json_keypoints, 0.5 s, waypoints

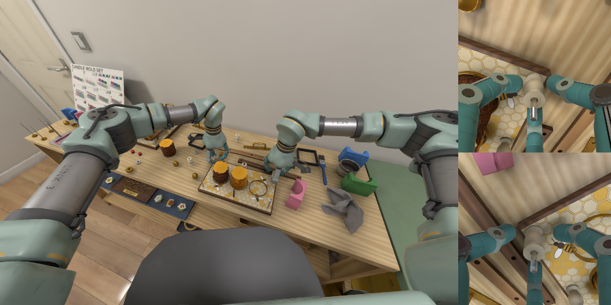R 464 -214 52, 2 0 -100, -11 99 0, 46, tips 0 -31 147, 26 16 147, -27 16 147. L 568 22 51, 1 0 -100, 88 47 1, 30, tips 0 23 146, 20 -11 146, -20 -12 146. Base. Head -4 45. Camera 108 -7 546, 70 -5 -71, -6 -100 0
{"right": {"points": [460.9, -214.1, 171.7, 467.2, -246.4, 51.7, 460.0, -180.9, 51.7], "thumb": [0.0, -30.9, 146.6], "index": [26.4, 15.5, 146.5], "middle": [-27.0, 15.7, 146.9]}, "left": {"points": [567.0, 21.4, 170.9, 589.9, 33.4, 51.1, 545.8, 9.7, 50.8], "thumb": [0.0, 23.1, 146.4], "index": [19.7, -11.3, 146.2], "middle": [-20.2, -11.6, 146.4]}, "base": [0.0, 0.0, 0.000], "head": [-0.065, 0.786]}

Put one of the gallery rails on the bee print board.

{"right": {"points": [461.3, -214.0, 190.3, 467.5, -246.3, 70.3, 460.4, -181.0, 70.4], "thumb": [0.0, -30.5, 146.5], "index": [26.6, 15.8, 146.5], "middle": [-27.1, 15.9, 146.9]}, "left": {"points": [567.4, 21.4, 190.7, 590.4, 33.5, 70.9, 546.2, 9.7, 70.6], "thumb": [0.0, 22.9, 146.4], "index": [19.8, -11.4, 146.1], "middle": [-20.3, -11.7, 146.4]}, "base": [-0.1, -0.1, 0.000]}
